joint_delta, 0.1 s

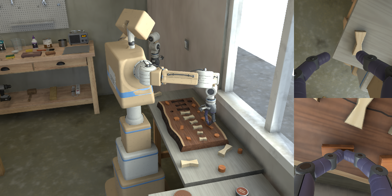R joints 89 33 -110 87 -70 0 47, 415 -280 66, 1 -1 -100, -13 99 -1, 0, tips 0 -5 144, 0 6 145. L joints 120 65 -124 124 -78 6 -105, 298 400 166, 0 0 -100, 34 -94 0, 40, tips 0 29 146, 0 -28 147. Torso joints 600. Base. Camera -384 -1566 996, 26 85 -45, 95 -31 -4

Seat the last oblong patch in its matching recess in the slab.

R486497494488513498491501t500510497i500484494 L498497500498502500501495t500496500i500504500 T499
